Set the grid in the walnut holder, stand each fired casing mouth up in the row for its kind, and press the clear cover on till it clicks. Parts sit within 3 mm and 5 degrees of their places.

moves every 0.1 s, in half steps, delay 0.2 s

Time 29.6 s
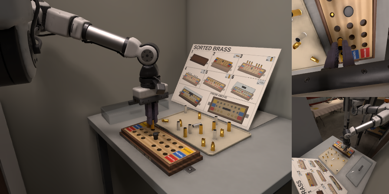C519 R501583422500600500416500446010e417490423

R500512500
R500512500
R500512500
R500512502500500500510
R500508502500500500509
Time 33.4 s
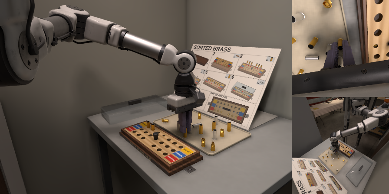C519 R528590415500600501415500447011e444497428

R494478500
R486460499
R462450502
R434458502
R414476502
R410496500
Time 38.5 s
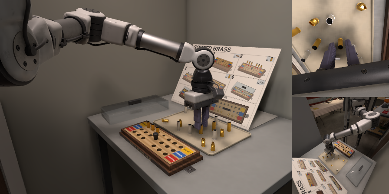C519 R542590419499600501415500447022e457500426

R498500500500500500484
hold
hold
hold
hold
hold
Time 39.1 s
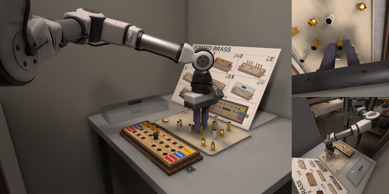C519 R541590419500600501415500447017e457500426

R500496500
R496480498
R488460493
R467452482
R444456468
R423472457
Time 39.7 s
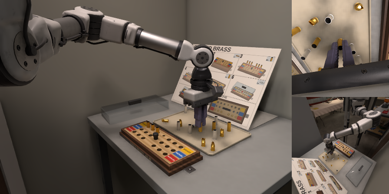C519 R541586419500600501415500447010e455498426

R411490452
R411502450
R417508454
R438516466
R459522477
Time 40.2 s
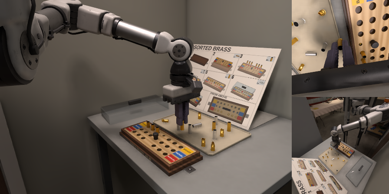C519 R522580408500600501415501447011e439490426

R481516489
R494506496
hold
hold
hold
R500502500
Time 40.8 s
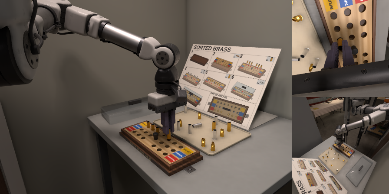C519 R513583403500600500415500447010e432489426

R500506500
R500510500
R500512500
R500512500
R500512500
R500512500
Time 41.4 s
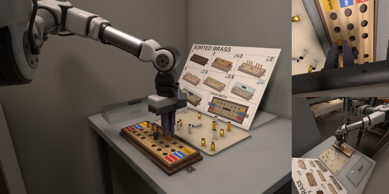C519 R513585403500600500415500447010e433491426

R500512500500500500510
R500508500500500500509
hold
hold
hold
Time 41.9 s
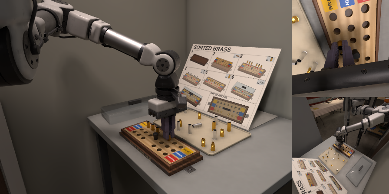C519 R513588403500600500415500447013e433492427

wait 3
R502482500
R506466502
R525464514
R546476525500500500503
R570488535
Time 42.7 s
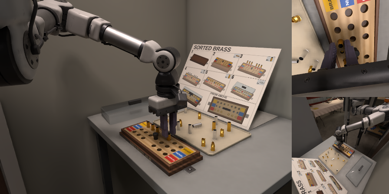C519 R513584403500600500415500447019e433490426

R583496542
R591498544
R591500546
R591500544
R589500544
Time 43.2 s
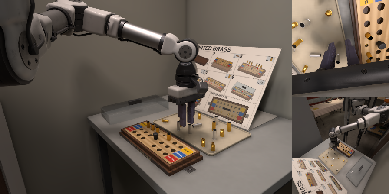C519 R533581413499600500415499447022e450494427

R582502539
R568506535
R543516523
R521522511
R506516504
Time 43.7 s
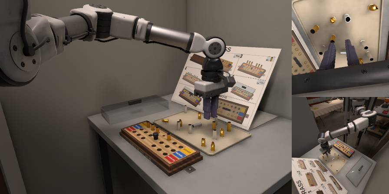C519 R553582423499600500415499447022e466499424

hold
hold
R500510500
R500520500
R500526500
